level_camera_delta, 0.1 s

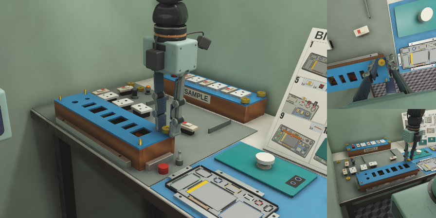R 16 320 691, 0 100 -1, 71 -1 -70, 30. Base. Camera 1200, 1 38 92, 100 -2 0

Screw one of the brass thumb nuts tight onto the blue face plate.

R500499500500456500484 B500500500
